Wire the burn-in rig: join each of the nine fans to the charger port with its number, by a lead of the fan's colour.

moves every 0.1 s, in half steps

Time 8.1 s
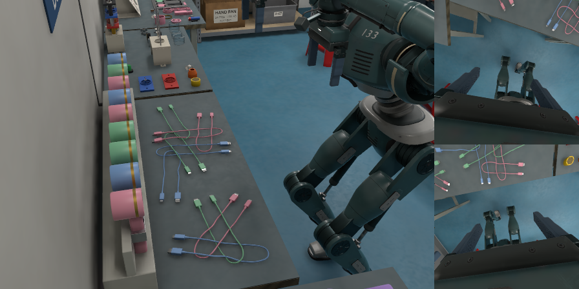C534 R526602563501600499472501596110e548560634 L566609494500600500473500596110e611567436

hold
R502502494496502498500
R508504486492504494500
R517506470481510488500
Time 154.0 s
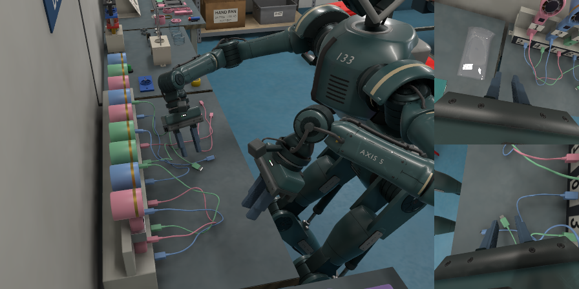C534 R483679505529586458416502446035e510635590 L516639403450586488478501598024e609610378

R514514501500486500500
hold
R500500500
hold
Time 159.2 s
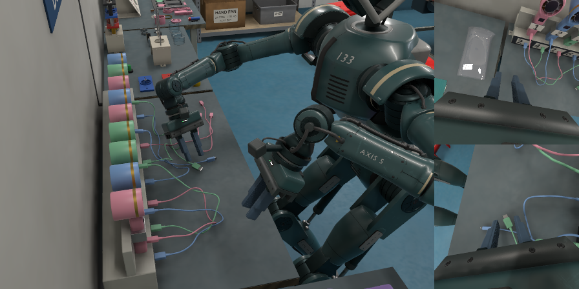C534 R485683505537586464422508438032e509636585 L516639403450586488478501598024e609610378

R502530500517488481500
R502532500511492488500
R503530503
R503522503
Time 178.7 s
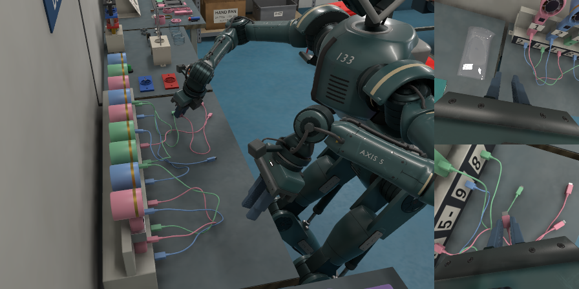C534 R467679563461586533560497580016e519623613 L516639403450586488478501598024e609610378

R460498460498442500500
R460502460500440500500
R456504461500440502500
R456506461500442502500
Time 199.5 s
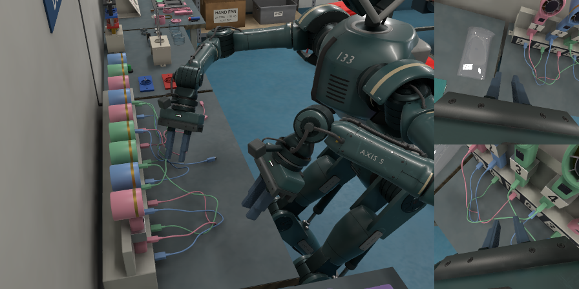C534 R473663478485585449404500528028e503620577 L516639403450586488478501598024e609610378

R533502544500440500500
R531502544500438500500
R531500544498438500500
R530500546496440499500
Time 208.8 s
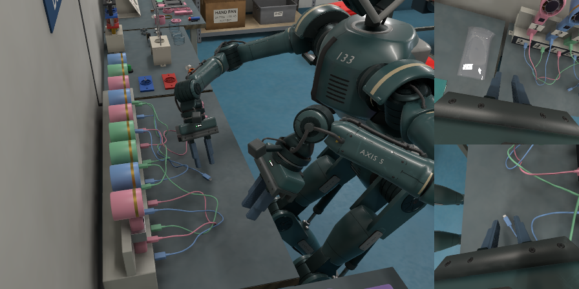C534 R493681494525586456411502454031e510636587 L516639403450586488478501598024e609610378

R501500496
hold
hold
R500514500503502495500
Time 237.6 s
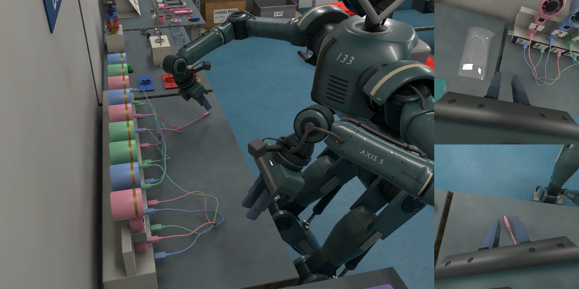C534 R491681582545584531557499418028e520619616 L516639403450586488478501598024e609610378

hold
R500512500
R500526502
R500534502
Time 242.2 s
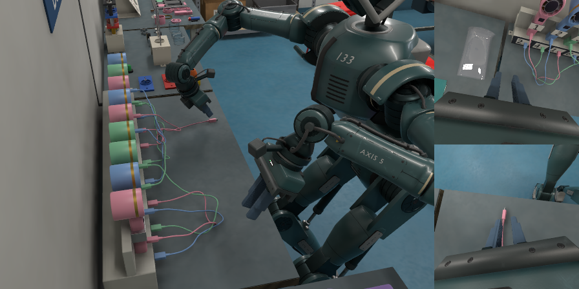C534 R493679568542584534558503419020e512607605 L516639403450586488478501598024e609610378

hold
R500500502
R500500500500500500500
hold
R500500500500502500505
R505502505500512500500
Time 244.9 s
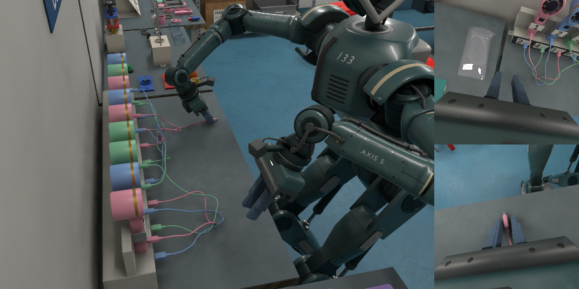C534 R496690572552584516529500404015e516612611 L516639403450586488478501598024e610610378

hold
hold
hold
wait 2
R501490504
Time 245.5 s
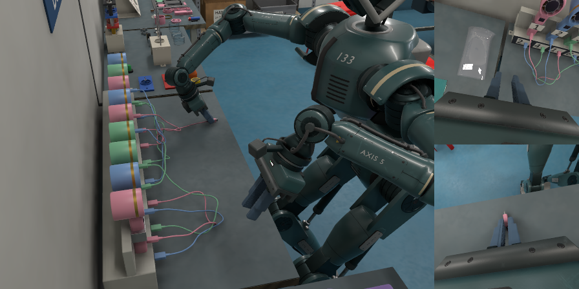C534 R496690572552584516529500404008e516612611 L516639403450586488478501598024e609610378

R501472506502500500500
R500462508510500502500e501476504
R499464514521500507500e498472498
R497476524535500510500e489480485
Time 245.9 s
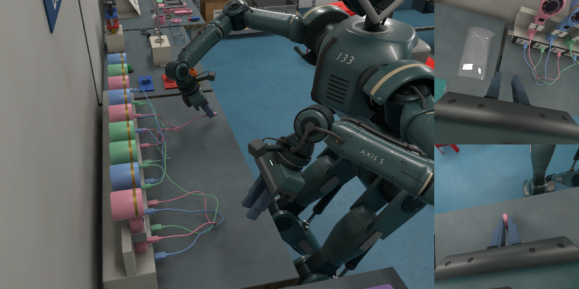C534 R496684574549584522529508405008e516608612 L516639403450586488478501598024e609610378

R497488530544500512500e483486476
R496496534550500514500e480486469
R496496534552498516500e479494466
R496494534554498516500e479496465
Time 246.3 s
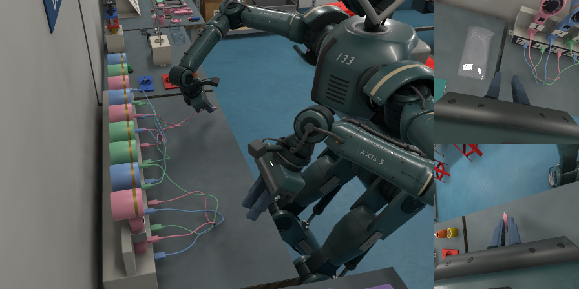C534 R495682581541576550527542413008e513606607 L516640403450586488478501598024e609610378

R499498533550500516500
R498512526540500511500
R497524520529500507500
R500532510516500504500
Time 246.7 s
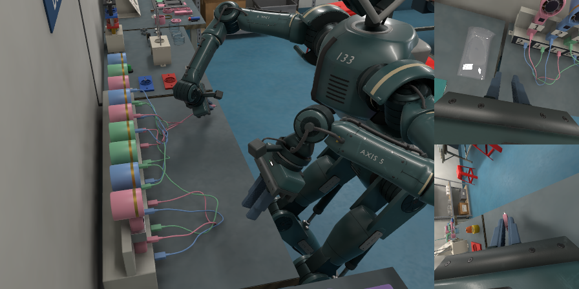C534 R494684587535561571523568430008e509608600 L516639403450586488478501598024e609610378

R501534504504500501512
hold
R500504500
R501504496
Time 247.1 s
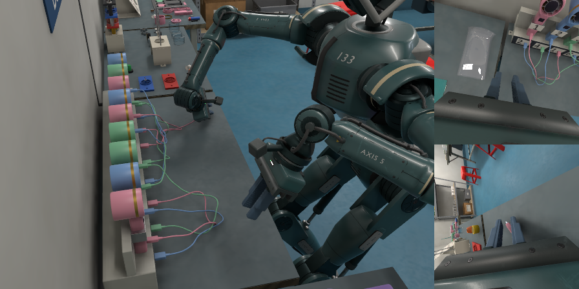C534 R494687588534559573522570433018e508610598 L516639403450586488478501598024e609610378

R501502494
R497492485
R493478476
R488470479486500497500
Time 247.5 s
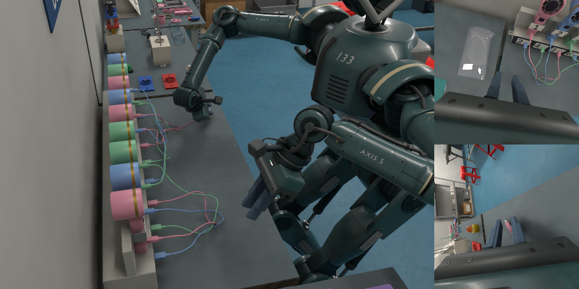C534 R493685585534560573522570432020e508609597 L516639403450586488478501598024e610610378

R490474490473500494500
R494484501458500488500
R497490505450500484500
R498494508448500484500e534492557
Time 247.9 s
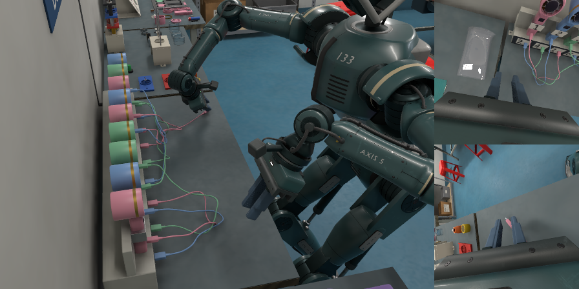C534 R492681584540574554527547416020e513606606 L516639403450586488478501598024e609610378

R498494508448502484500e537492554
R500494508450502484500
R500494508456500488500
R499492506465500490500
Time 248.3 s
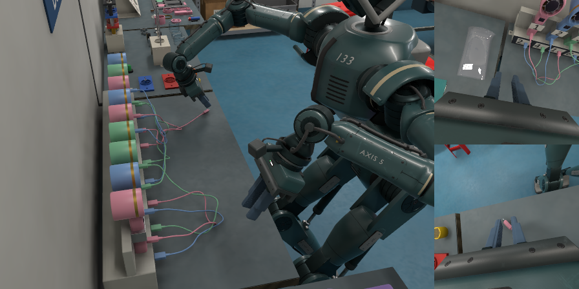C534 R492680586548584525529512405020e520606616 L516639403450586488478501598024e609610378

R499496504477500493500
R500498502489500495500
hold
hold
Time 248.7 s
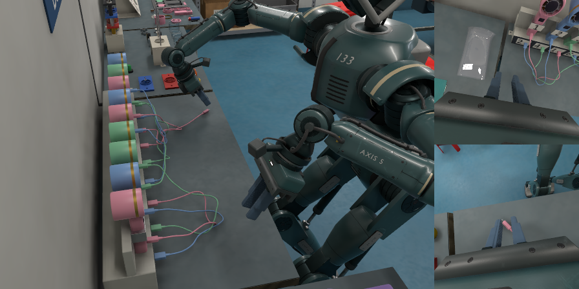C534 R492679586552584516529500404020e521607618 L516639403450586488478501598024e609610378

hold
hold
hold
hold
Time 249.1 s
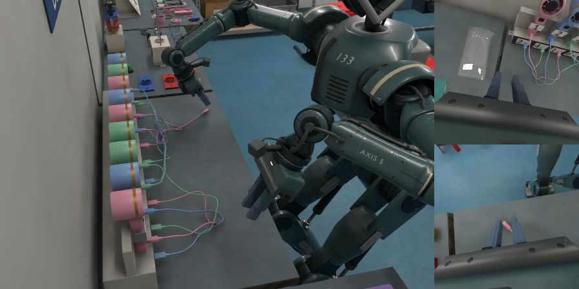C534 R492679586552584516529500404020e521607618 L516639403450586488478501598024e609610378

hold
hold
hold
hold
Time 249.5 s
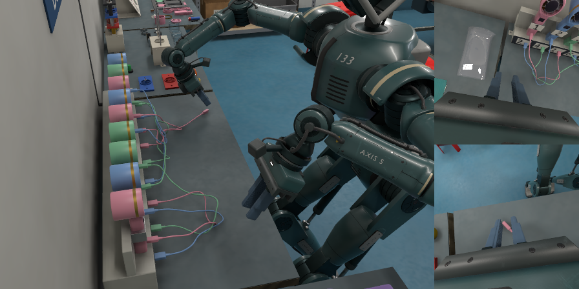C534 R492679586552584516529501404020e521607618 L516639403450586488478501598024e609610378

hold
hold
hold
hold
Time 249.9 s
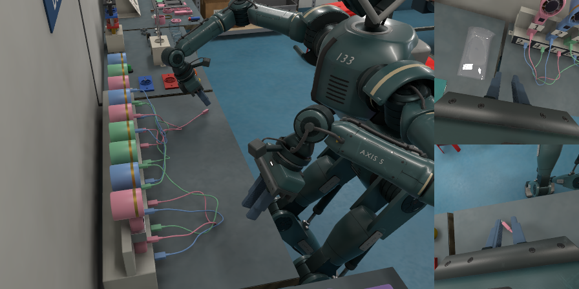C534 R492679586552584516529501404020e521607618 L516639403450586488478501598024e609610378

hold
hold
hold
hold
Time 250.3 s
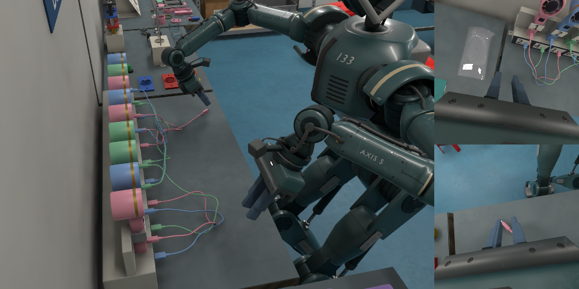C534 R492679586552584516529501404020e521607618 L516639403450586488478501598024e609610378

R498504502500490500508
R495508503500480500500
R495514503500466500500
R493516505498456500500
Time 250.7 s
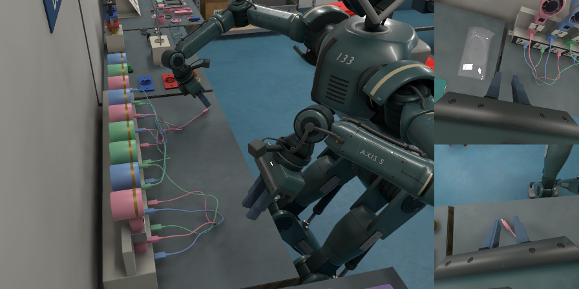C534 R491681587549584523542500409028e520607617 L516639403450586488478501598024e609610378

R493516505498458500500
R495510503500472500500e500520500 Le500498500
Re505520505
R500502502
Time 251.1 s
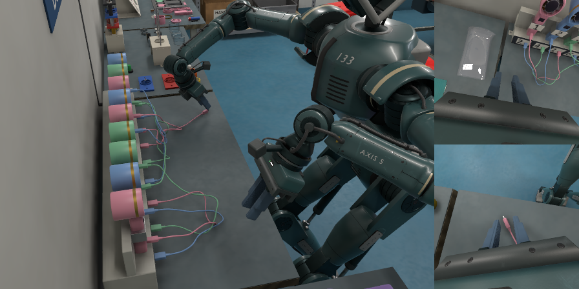C534 R490683588544584532560499420028e519610616 L516639403450586488478501598024e609610378

R500500502500500502500
R500500500
R500500500500500500500
hold
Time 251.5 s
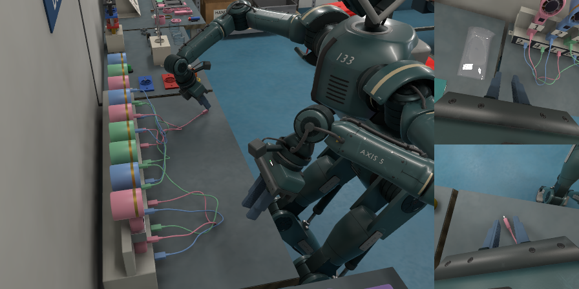C534 R490683588543584532560500420028e520611616 L516639403450586488478501598024e609610378

R500500500500500500512
hold
hold
hold
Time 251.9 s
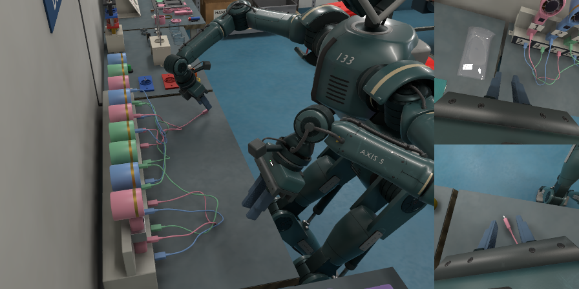C534 R490683588543584532560500420040e520611616 L516639403450586488478501598024e609610378

R500498500
R497490497
R493480494e498504498
R489476493e498508498
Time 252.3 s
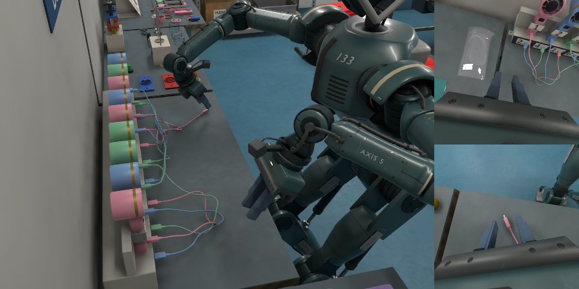C534 R489681587543585532560500420040e520611616 L516639403450586488478501598024e609610378

R491478494e498508498
R495486497e498506498
hold
hold
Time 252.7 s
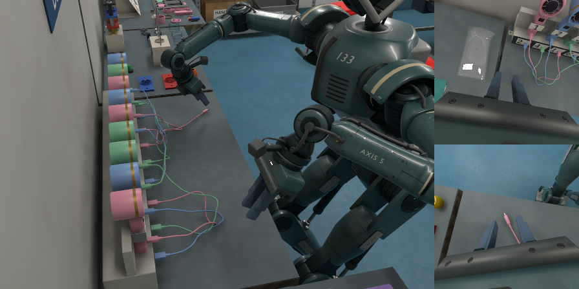C534 R488678586543584532560500420040e519612616 L516639403450586488478501598024e610609378

hold
R499502496499510504474
R495504493500522510500
R494506488500536516500
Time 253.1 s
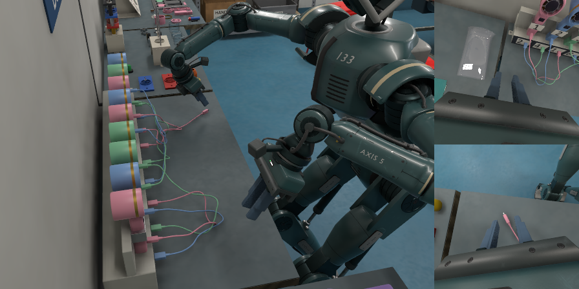C534 R488679586542586529554501416029e520612617 L516639403450586488478501598024e610609378

R493506484499546520500
R491508484501552523500
R489508483500556525500
R488508483500556527500
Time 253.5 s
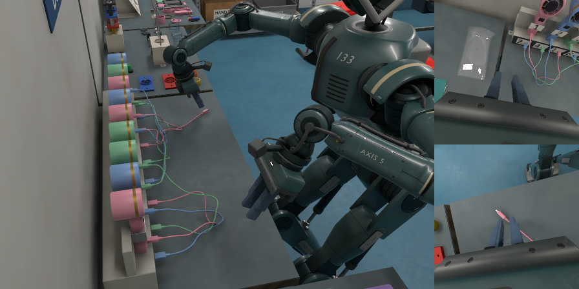C534 R486680582536592516520509402014e523613620 L516639403450586488478501598024e610609378

R488506481500556527500e520492521
R488508483500556527500
R487506485500556527500
R487508485500556527500
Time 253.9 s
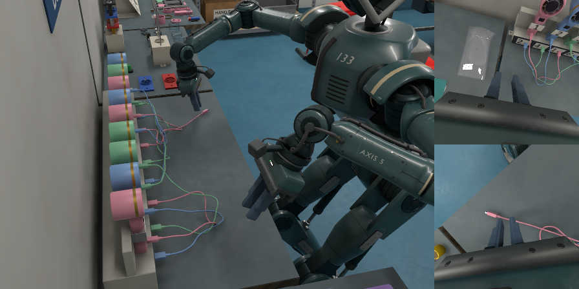C534 R483682579521598505479510403014e527612624 L516639403450586488478501598024e610610378

R489508485500556525500
R491506488499552522500
R492508492499544520500
R493524494499526512500
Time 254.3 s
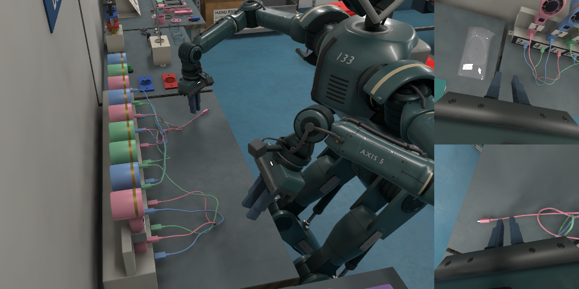C534 R481684576505600501444503417014e531612627 L516639403450586488478501598024e609610378

R495542495499510504500
R498542498500502500500
R500530500
R495516503
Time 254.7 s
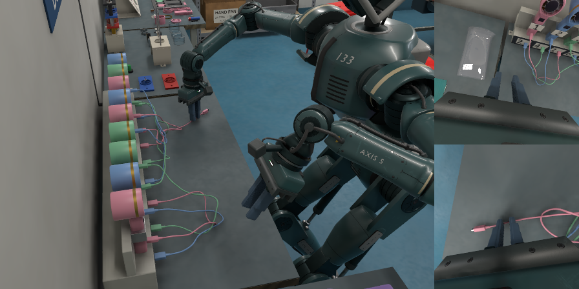C534 R481691576503600501440502420014e530615626 L516639403450586488478501598024e609610378

R492508506
R488508509
R485508511
R485508513
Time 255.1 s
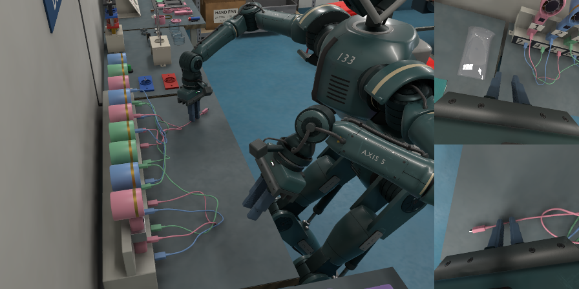C534 R480691576504600500441502420014e530615626 L517639403450586488478501598024e610610378

hold
hold
hold
R488506509
R485506511
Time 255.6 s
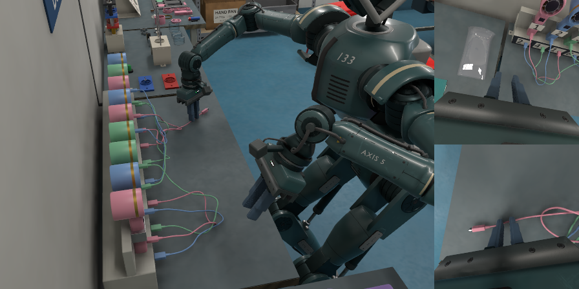C534 R480691576504600500441502420014e530615626 L517639403450586488478501598024e610610378

R485506513
R487504513
R490504510
hold
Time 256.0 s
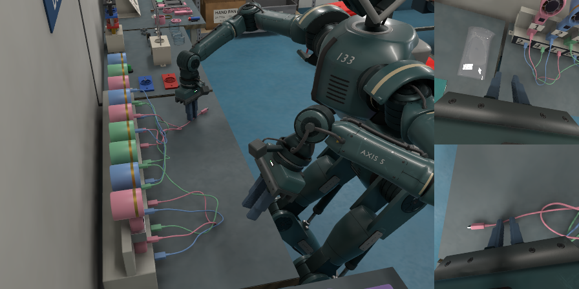C534 R478691577504600500441502420014e529615626 L516639403450586488478501598024e609610378

hold
R501494504
R507482506
R522476513502500502500
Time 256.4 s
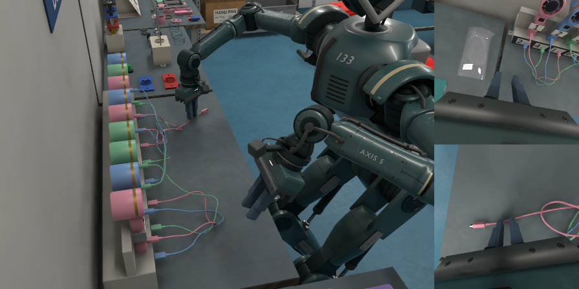C534 R479690578503600501440502420014e530615627 L516639403450586488478501598024e609610378

R534478520
R537484525
R530488521
R517492514
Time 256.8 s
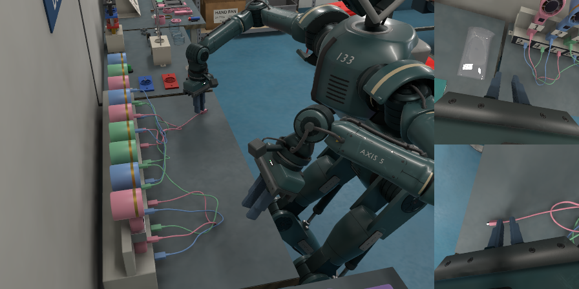C534 R485686582502600501440502420014e537613632 L516639403450586488478501598024e609610378

hold
hold
hold
R500504518500510500497
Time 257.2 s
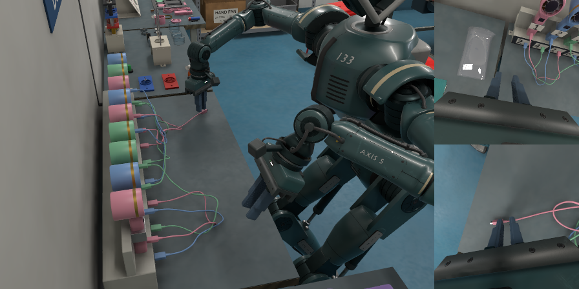C534 R486686583502600501440502420014e538613632 L516639403450586488478501598024e609610378

R502508535500518500500
R501510539500520500500
R502510527500514500500
R501512515500508500500
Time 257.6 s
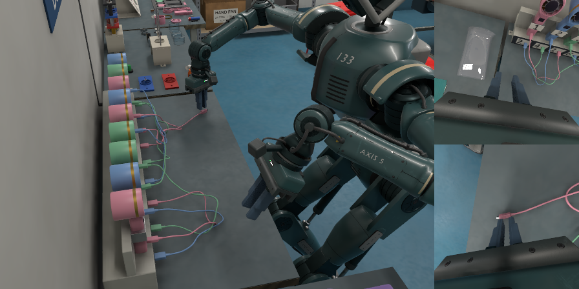C534 R487688590502600501431502428011e542613635 L516639403450586488478501598024e609610378

R501512504
R500510500
R500506500
hold
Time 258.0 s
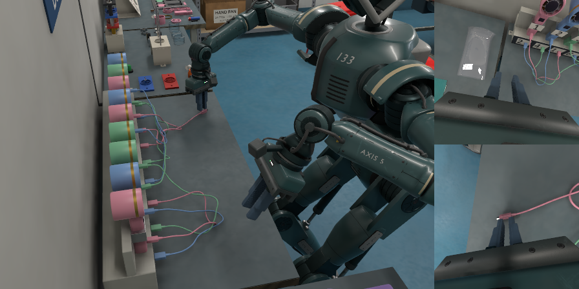C534 R487689590502600501430502428011e542613635 L516639403450586488478501598024e609610378

R498504502e496494499
R495504505
R492504506
R494506507
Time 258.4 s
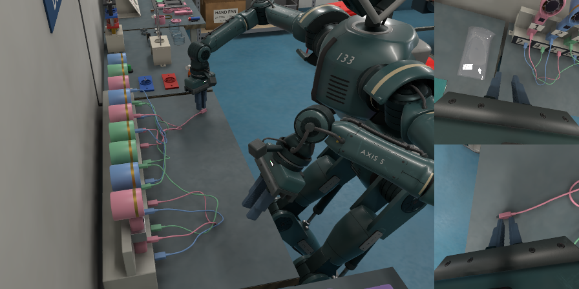C534 R486689591502600501430502428011e542612634 L516639403450586488478501598024e609610378

R495506505
R495508505
R495508505
R495506505
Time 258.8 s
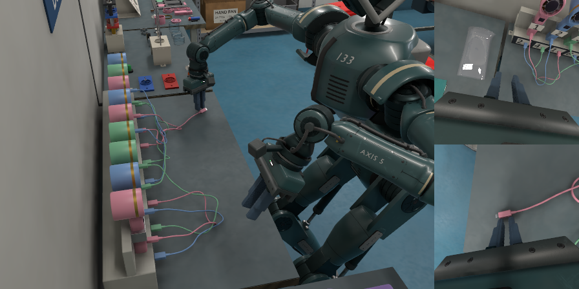C534 R484690592502600501430502428011e541612634 L516639403450586488478501598024e609610378

R494502507
R492496508
R492490508
R495478505
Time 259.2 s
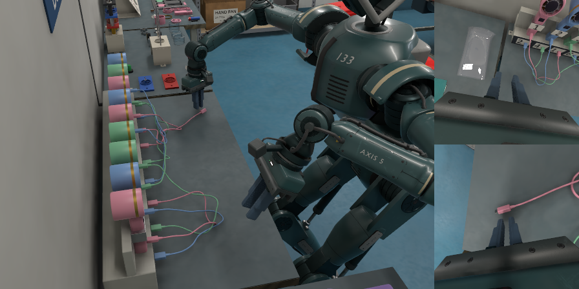C534 R483689594503600501430502428011e541612634 L516639403450586488478501598024e609610378

R498470502
R500476500
hold
hold
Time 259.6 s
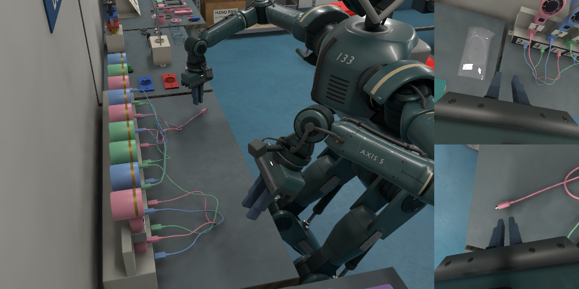C534 R483685594502600501430502428011e542612635 L516639403450586488478501598024e609610378

hold
hold
hold
R500500500
R500500498
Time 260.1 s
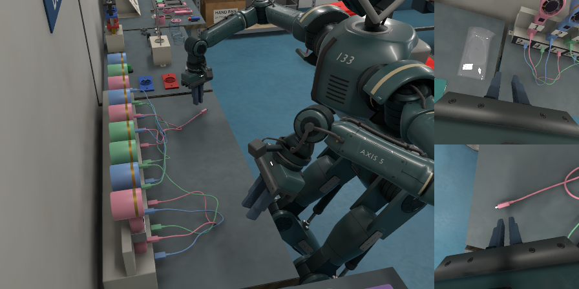C534 R483685594502600501430502428011e542612635 L516639403450586488478501598024e609610378

R506500493494500492500
R513502487487498485500
R518504484482496479500
R521506480479496477500
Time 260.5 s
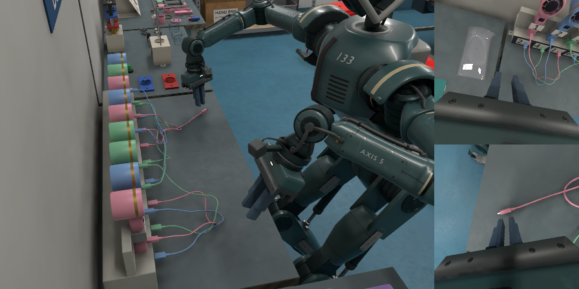C534 R486685591514599491432503427011e541612634 L516639403450586488478501598024e609610378

R519506482482498481500
R513508487488498489500
R508514492493498494500
R505518495
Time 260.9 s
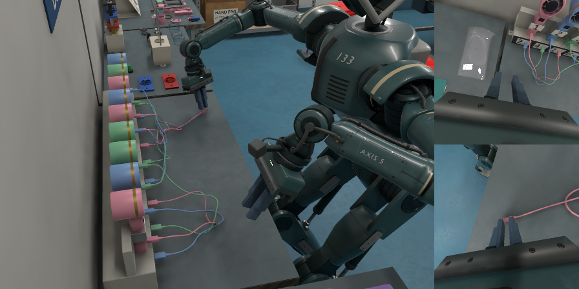C534 R488688588521596483433502426011e539613633 L516639403450586488478501598024e609610378

R502516498
R500510500
R498508502
R495508505
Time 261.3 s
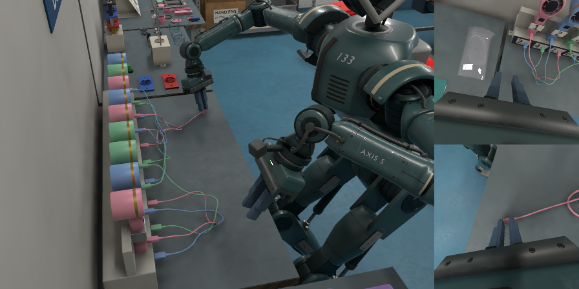C534 R488689589521596483433502426011e539613633 L516639403450586488478501598024e609610378

R494508507
R494508507
R492508508
R490510510
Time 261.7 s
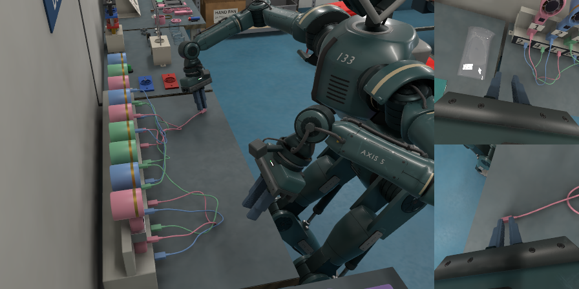C534 R487688590522596483433502426011e539614633 L516639403450586488478501598024e610610378

R490512510
R492514508
R497514505
R500512502
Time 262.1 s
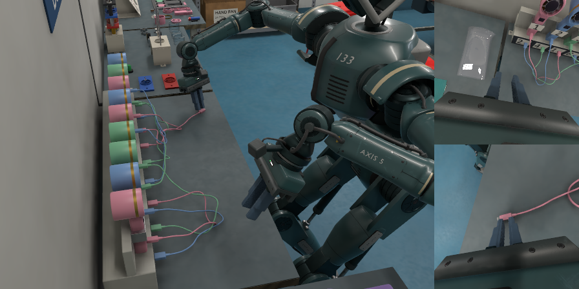C534 R485690591521596483433502426011e538614632 L516639403450586488478501598024e609610378

R502510500
R498508502
hold
hold
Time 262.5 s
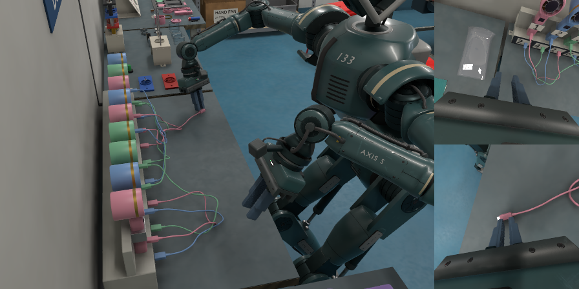C534 R485690592522596483433502426011e537614632 L516639403450586488478501598024e609610378

hold
hold
hold
R502504500
